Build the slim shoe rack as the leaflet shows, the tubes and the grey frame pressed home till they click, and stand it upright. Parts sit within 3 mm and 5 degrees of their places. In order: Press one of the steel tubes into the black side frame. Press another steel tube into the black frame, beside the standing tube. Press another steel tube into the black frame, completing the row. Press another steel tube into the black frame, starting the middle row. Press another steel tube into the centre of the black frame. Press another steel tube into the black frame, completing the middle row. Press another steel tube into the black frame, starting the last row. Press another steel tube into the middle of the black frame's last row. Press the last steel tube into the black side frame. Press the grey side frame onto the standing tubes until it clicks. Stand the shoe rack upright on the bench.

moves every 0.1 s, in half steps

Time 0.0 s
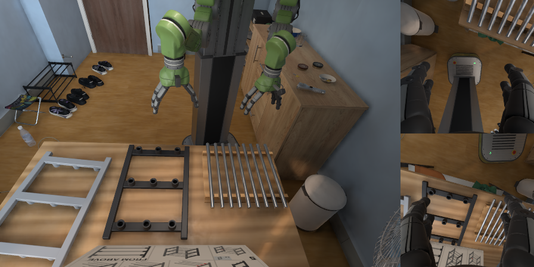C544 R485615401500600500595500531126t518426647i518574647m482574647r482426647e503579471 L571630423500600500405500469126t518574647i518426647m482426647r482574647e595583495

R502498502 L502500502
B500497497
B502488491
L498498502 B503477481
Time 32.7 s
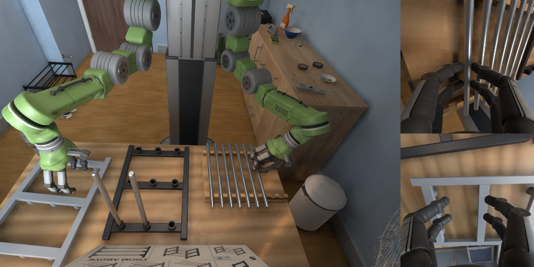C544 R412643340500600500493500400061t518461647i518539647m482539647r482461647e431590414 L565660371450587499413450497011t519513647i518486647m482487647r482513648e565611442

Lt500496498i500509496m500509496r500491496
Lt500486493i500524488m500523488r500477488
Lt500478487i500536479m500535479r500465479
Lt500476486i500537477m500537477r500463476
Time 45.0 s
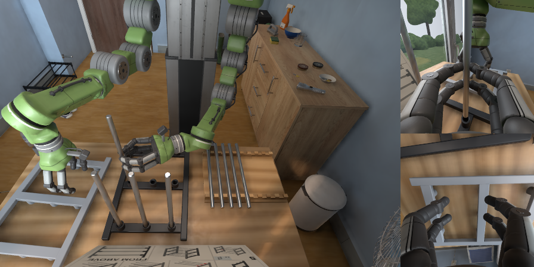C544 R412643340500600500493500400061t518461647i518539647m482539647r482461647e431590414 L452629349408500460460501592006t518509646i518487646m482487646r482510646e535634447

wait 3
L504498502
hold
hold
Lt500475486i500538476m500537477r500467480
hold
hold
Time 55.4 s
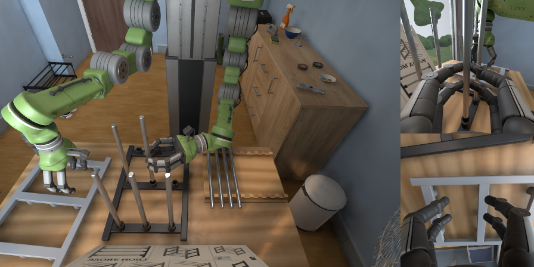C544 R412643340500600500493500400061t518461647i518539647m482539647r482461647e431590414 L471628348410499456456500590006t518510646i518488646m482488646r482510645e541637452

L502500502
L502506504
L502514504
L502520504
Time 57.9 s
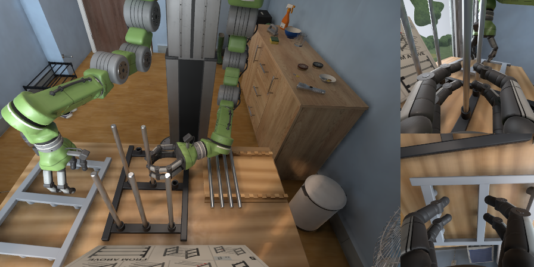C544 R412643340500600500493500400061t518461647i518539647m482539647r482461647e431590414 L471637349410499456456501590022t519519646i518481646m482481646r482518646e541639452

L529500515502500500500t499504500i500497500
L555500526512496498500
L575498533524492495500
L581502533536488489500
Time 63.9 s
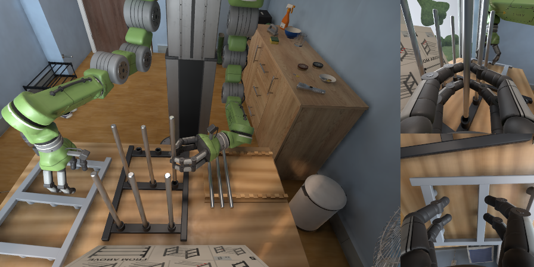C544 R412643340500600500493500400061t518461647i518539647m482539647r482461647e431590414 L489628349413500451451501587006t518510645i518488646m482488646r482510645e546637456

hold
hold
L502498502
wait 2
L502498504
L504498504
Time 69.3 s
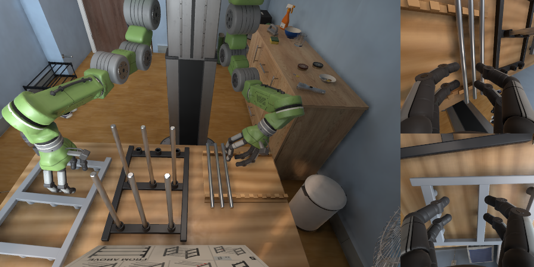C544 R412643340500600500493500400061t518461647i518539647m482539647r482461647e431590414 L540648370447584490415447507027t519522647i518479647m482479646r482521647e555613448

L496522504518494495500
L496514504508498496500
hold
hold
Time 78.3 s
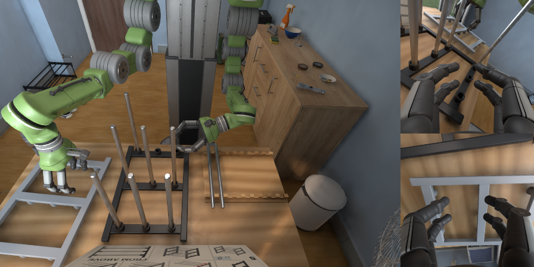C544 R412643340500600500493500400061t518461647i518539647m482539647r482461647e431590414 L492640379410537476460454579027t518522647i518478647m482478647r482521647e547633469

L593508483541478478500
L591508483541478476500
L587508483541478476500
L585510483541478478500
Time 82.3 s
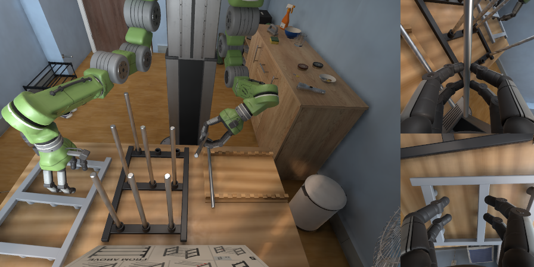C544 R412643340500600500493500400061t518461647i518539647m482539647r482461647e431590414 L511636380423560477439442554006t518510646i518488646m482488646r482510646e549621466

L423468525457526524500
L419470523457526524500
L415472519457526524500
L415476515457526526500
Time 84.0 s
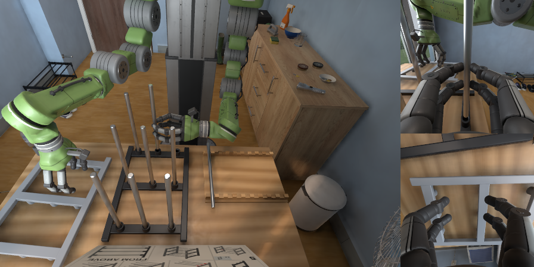C544 R412643340500600500493500400061t518461647i518539647m482539647r482461647e431590414 L470628384400499499499501600006t518510646i518488646m482488646r482510646e544635461

L500504500502500500500
L500510500
L502518500
L502522502
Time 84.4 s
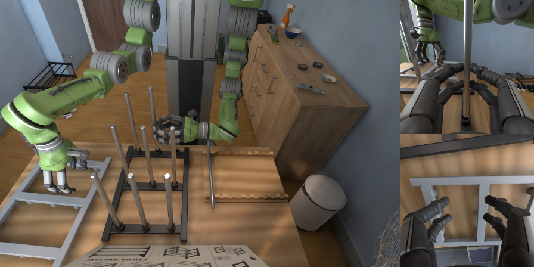C544 R412643340500600500493500400061t518461647i518539647m482539647r482461647e431590414 L470630384400499499499500600006t518510646i518488646m482488646r482510646e544635461

L502526502
L502528502
L502528502502500498500
L502524502
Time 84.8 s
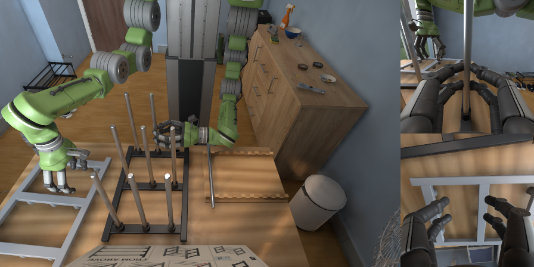C544 R412643340500600500493500400061t518461647i518539647m482539647r482461647e431590414 L470636384400499499499500600006t518511646i518488646m482488646r482510646e544636461

L502524504
L500528502
L500528502504500496500t500476485i500535477m500535477r500465477
hold
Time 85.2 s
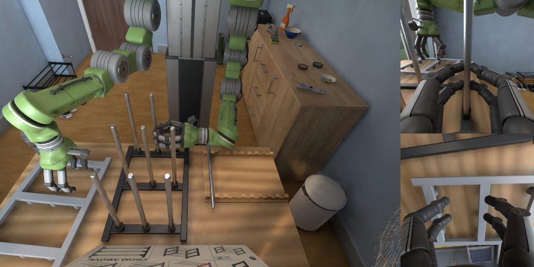C544 R412643340500600500493500400061t518461647i518539647m482539647r482461647e431590414 L470636384400499499499500600006t519511646i518488646m482488646r482511646e544636461

L502526502
hold
L502524502t500481491i500528485m500528485r500473485
L502512502502500498500t500493497i500510496m500510496r500490496
L502502502t500501500i500499500m500499500r500500501
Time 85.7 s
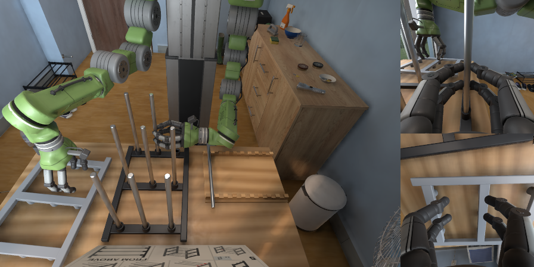C544 R412643340500600500493500400061t518461647i518539647m482539647r482461647e431590414 L470636384400499499499500600008t519512646i518488646m482488646r482511646e544636461

L500500502500500500500t500501500i500499500m500499500r500501500
Lt500501500i500498500m500498500r500501500
L500498504t500501500i500498500m500498500r500501499
Lt500505500i500494500m500494500r500506500
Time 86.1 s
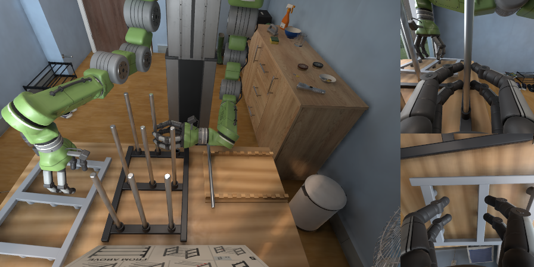C544 R412643340500600500493500400061t518461647i518539647m482539647r482461647e431590414 L470637384400499499499500600012t519514646i518485647m482485647r482514646e544636461

Lt500509500i500493500m500493500r500508500
L504498502t500507500
L516498501
L532498501502500498500
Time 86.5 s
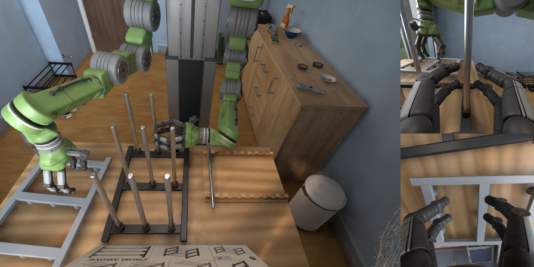C544 R412643340500600500493500400061t518461647i518539647m482539647r482461647e431590414 L472636384400499498498500600026t519522646i518479647m482479647r482521647e544636461

L552500500512494494500i500499500
L568502499522488489500
L568504499531482483500
L560502496537480479500
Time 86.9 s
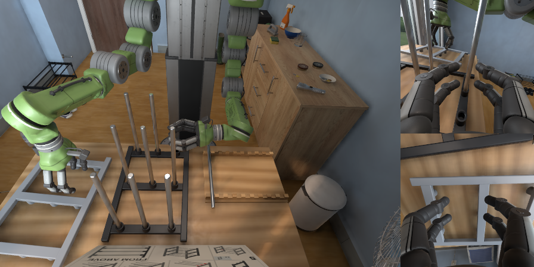C544 R412643340500600500493500400061t518461647i518539647m482539647r482461647e431590414 L485637383401510490488483598027t519522646i518479647m482479647r482521647e547636466

L554502492541478478500
L552504488541476478500
L552506488539476477500
L555506486539478477500
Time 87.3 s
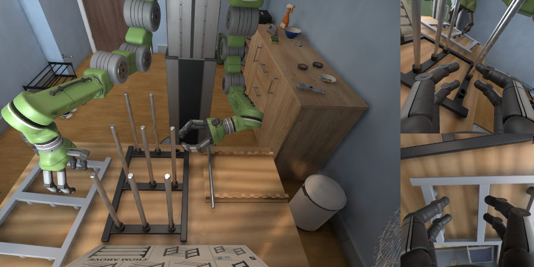C544 R412643340500600500493500400061t518461647i518539647m482539647r482461647e431590414 L496639380407530479468460586027t519522646i518478647m482479647r482521647e548632469

L559506486541478478500
L559508484541476478500
L557508484541476478500
L555508484541478478500
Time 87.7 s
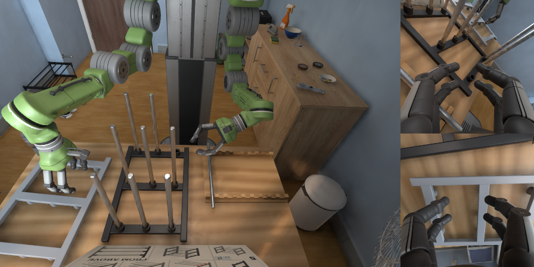C544 R412643340500600500493500400061t518461647i518539647m482539647r482461647e431590414 L508641376417550476448444564027t519522646i518478647m482479647r482521647e549628466

L553508484539478477500
L551510484539478475500
L547510484541476476500
L543510486541476478500
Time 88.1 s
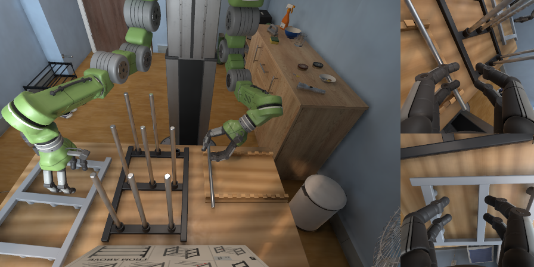C544 R412643340500600500493500400061t518461647i518539647m482539647r482461647e431590414 L519644372430569482430439537027t519522646i518478647m482479647r482521647e551621459

L535512487539476477500
L528514489539478477500
L520514491539478475500
L512516494537478477500
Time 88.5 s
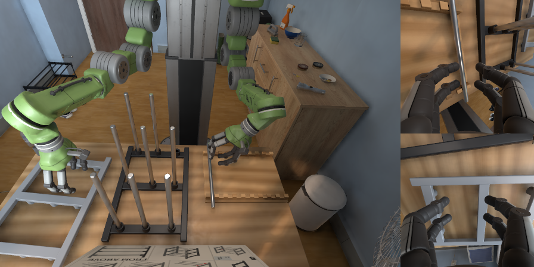C544 R412643340500600500493500400061t518461647i518539647m482539647r482461647e431590414 L524648370443582492418444511027t519522646i518478647m482479647r482521647e551614450

L502522496527484485500
L496522500514492491500
L496516502
hold
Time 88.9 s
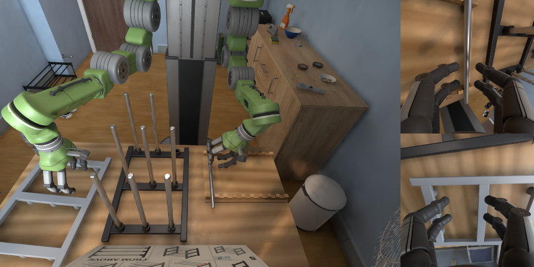C544 R412643340500600500493500400061t518461647i518539647m482539647r482461647e431590414 L524652370450587499413450498027t519522646i518478647m482479647r482521647e550611446

hold
hold
L488522502500498502500t500498500i500503500m500503500r500497500
L478542501t500496500i500505500m500505500r500495500
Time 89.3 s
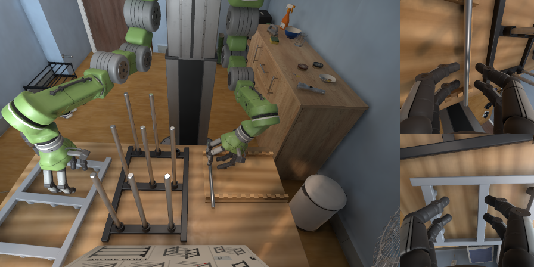C544 R412643340500600500493500400061t518461647i518539647m482539647r482461647e431590414 L523655370450587499414450497025t519521646i518479647m482480647r482520647e550612447

L480540501i500505500r500495500
L488522502t500496500i500505500m500505500r500495500
Lt500496500i500505500m500505500r500495500
Lt500496500i500505500m500505500r500495500
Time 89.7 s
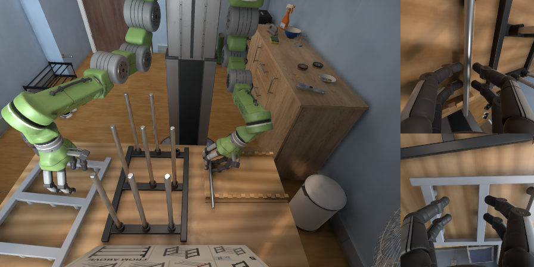C544 R412643340500600500493500400061t518461647i518539647m482539647r482461647e431590414 L520660369450586499414450497014t519516646i518485647m482485647r482515647e549615447

Lt500496500i500505500m500505500r500495500
L500500502t500496501i500506500m500501500r500495500
Lt499496501i500500499r500499500
Lt499492496i500515493m500515493r500485493
L500500502t500483490i500529484m500529484r500472484
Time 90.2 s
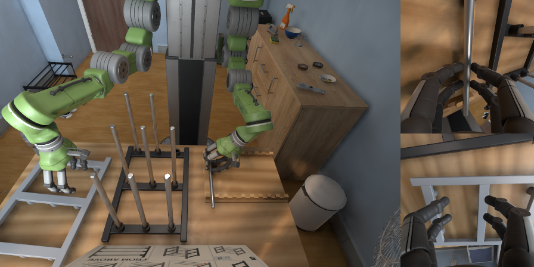C544 R412643340500600500493500400061t518461647i518539647m482539647r482461647e431590414 L520660370450586499414450497008t518512647i518488646m482487646r482512647e549615447

Lt500475484i500538475m500539475r500463475
Lt500476486i500537477m500537477r500464477
L502496502t500477487r500465478
L502484502498500502500
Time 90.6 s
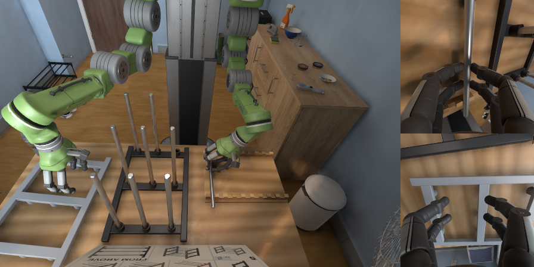C544 R412643340500600500493500400061t518461647i518539647m482539647r482461647e431590414 L520659369450586499414450497006t518511645i518489646m482488646r482511646e549615447

L500468504494502504500
L496446508482510509500
L492432512467518515500
L485432513459522518500
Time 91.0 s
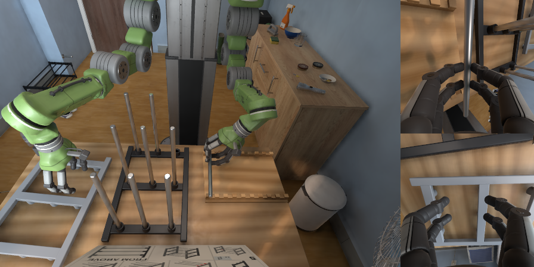C544 R412643340500600500493500400061t518461647i518539647m482539647r482461647e431590414 L519648370443581489418444513006t518511645i518489646m482488646r482511646e549614451

L481442517457522522500
L475452519455522522500
L471458519455522522500
L467462519457524522500
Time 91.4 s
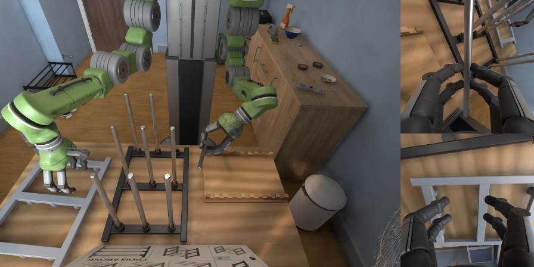C544 R412643340500600500493500400061t518461647i518539647m482539647r482461647e431590414 L513638374429566476431442544006t518511645i518489646m482488646r482511646e549619461

L463464521457524522500
L459466520455522522500
L457470522455522522500
L457474522457524522500
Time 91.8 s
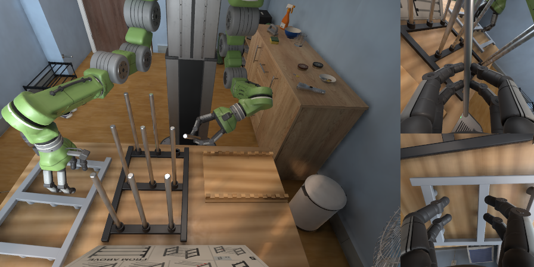C544 R412643340500600500493500400061t518461647i518539647m482539647r482461647e431590414 L504630377416545471449451571006t518511645i518489646m482488646r482511646e549624469

L457476520457524522500
L459478516455524522500
L461482517455522522500
L465488517455522522500
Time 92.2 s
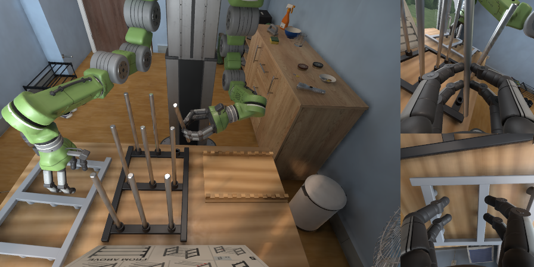C544 R412643340500600500493500400061t518461647i518539647m482539647r482461647e431590414 L495626381406522475469470590006t518511645i518489646m482488646r482511646e548629471

L469494517455524522500
L475500513455524522500
L482508511459520520500
L488516510471514515500
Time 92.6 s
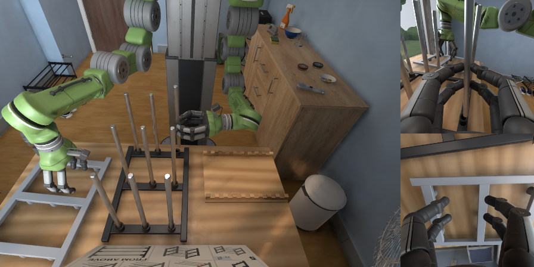C544 R412643340500600500493500400061t518461647i518539647m482539647r482461647e431590414 L490626384401502486486495599006t518511645i518489646m482488646r482511646e548633469

L494518506484508509500
L498512504492504504500
hold
hold
hold
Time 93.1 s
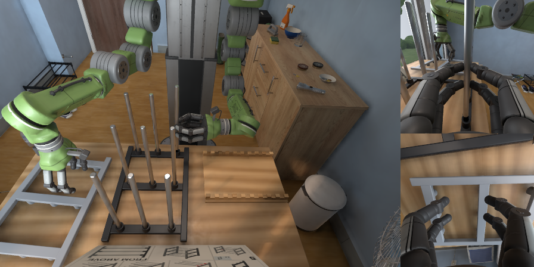C544 R412643340500600500493500400061t518461647i518539647m482539647r482461647e431590414 L489628384401499489489500599006t518511645i518489646m482488646r482511646e548634468

L500506502502500498500
L500514504502500496500
L500520504
L500524504
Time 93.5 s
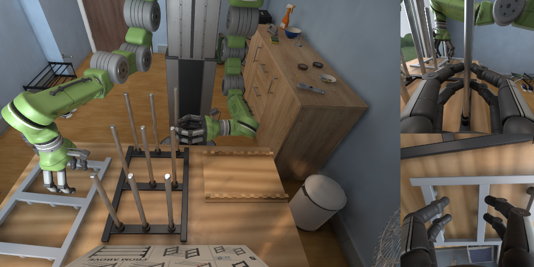C544 R412643340500600500493500400061t518461647i518539647m482539647r482461647e431590414 L489631384401501489489500599006t518511645i518489646m482488646r482511646e548635468

L500528502
L502528502
L502526502
L502524502502500498500
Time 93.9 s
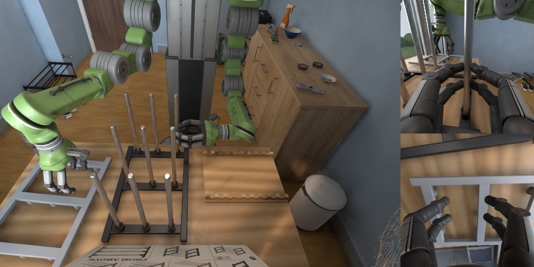C544 R412643340500600500493500400061t518461647i518539647m482539647r482461647e431590414 L489636384401500489489500599006t519511645i518489646m482489646r482511646e548636469

L502524502
L502528502
hold
hold
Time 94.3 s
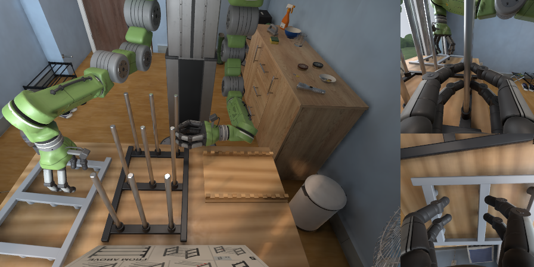C544 R412643340500600500493500400061t518461647i518539647m482539647r482461647e431590414 L489636384401500489489500599006t519511645i518489646m482489646r482511646e548636468

hold
hold
L500512504502500498500t500488494i500520491m500520491r500480491
L500502502t500501500i500501500m500501500r500499500
L500500502500500500500i500499500m500499500r500501500
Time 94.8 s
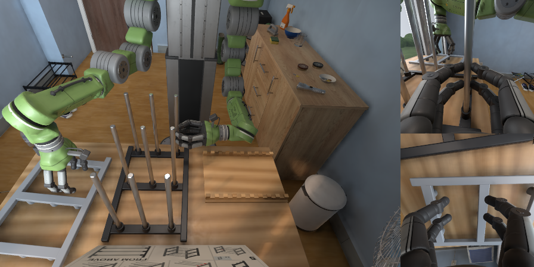C544 R412643340500600500493500400061t518461647i518539647m482539647r482461647e431590414 L489636384401500489489500599009t519513646i518488647m482488646r482513646e548636468

Lt500501500i500498500m500499500r500501500
Lt500501499m500498499r500501499
Lt500502500i500498500m500498500r500501500
Lt500508500i500492500m500492500r500508500
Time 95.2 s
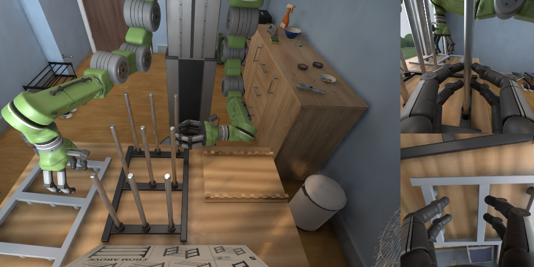C544 R412643340500600500493500400061t518461647i518539647m482539647r482461647e431590414 L489637384401500489489500599013t519515646i518486647m482485646r482514646e548636469

L504498502t499507501i500491500m500492500
L520498505i500494500m500494500
L540498503
L568498499
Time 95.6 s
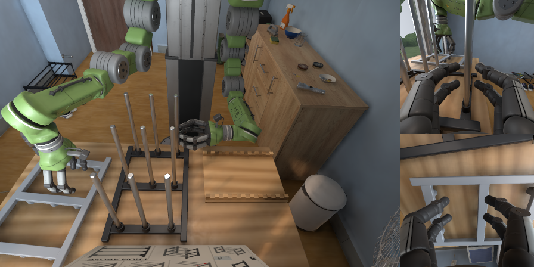C544 R412643340500600500493500400061t518461647i518539647m482539647r482461647e431590414 L493637384401500488488500599026t518521646i518479647m482479646r482521646e548636469

L592498491500498500500
L603498476500494500500
L604498460500492500500
L598496448500490500500
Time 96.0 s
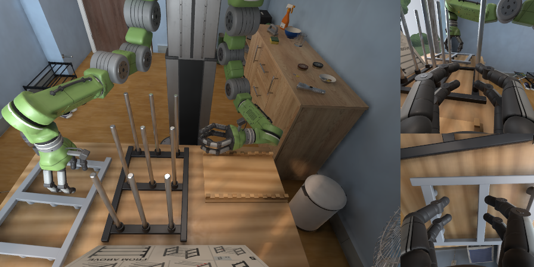C544 R412643340500600500493500400061t518461647i518539647m482539647r482461647e431590414 L515636378401500484484500599027t518521646i518479647m482479646r482522646e553635463

L594496441500490500500
L590496441500490498500
L584496445500488498500
L562496460500488500500
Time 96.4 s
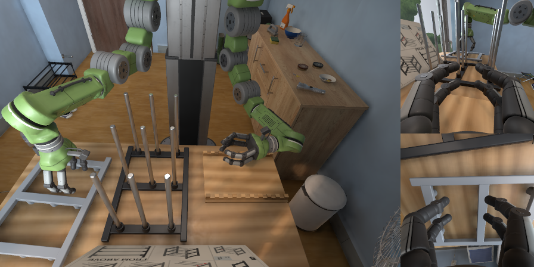C544 R412643340500600500493500400061t518461647i518539647m482539647r482461647e431590414 L533636366403500477477500597027t518521646i518479647m482479646r482522646e561631451

L537498477500488500500
L516500493
hold
hold
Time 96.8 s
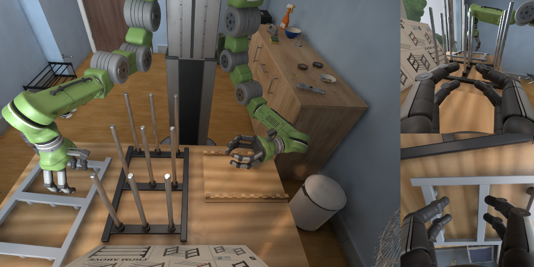C544 R412643340500600500493500400061t518461647i518539647m482539647r482461647e431590414 L536636364404500473473500596027t518521646i518479647m482479646r482522646e563631450

hold
B500499500
B504491500
B510478500
B517463500
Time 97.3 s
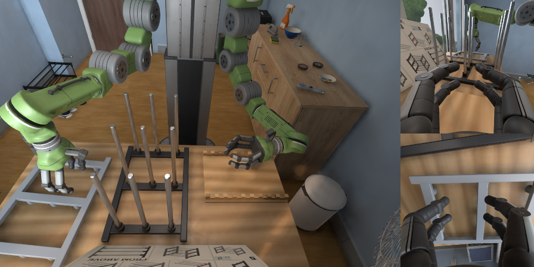C544 R410642339499600500493500400061t518461647i518539647m482539647r482461647e428590413 L534636362404499473473500596027t518521646i518479647m482479646r482522646e559631448

B521455500
B521454500
B517462500
B511476500
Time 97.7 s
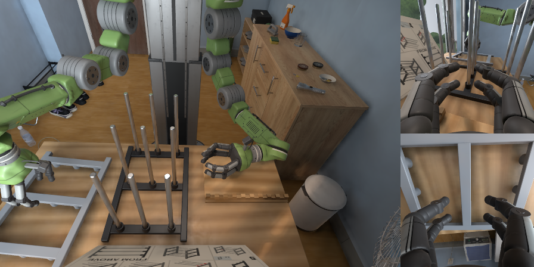C544 R389644329501600501493501400061t518461647i518539647m482539647r482461647e410590404 L513636352404501473473500596027t518521646i518479647m482479646r482522646e541631440

hold
hold
hold
hold
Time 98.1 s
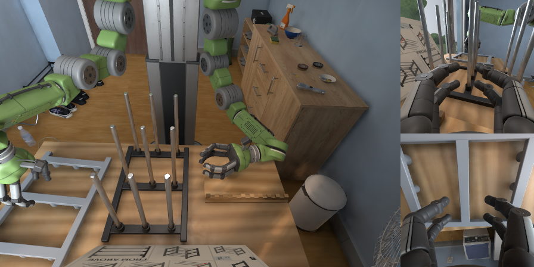C544 R390642329499600500493500400061t518461647i518539647m482539647r482461647e408590403 L514636353404500473473500596027t518521646i518479647m482479646r482522646e539631439

hold
hold
hold
hold
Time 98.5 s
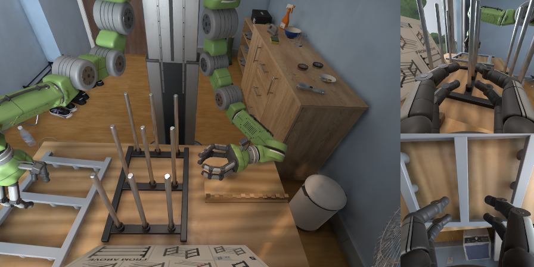C544 R388643328500600500493500400061t518461647i518539647m482539647r482461647e408590403 L512636352404500473473500596027t518521646i518479647m482479646r482522646e539631439

hold
hold
R514514507t500502500i500498500m500498500r500502500
R524534509t500505500i500495500m500495500r500505500
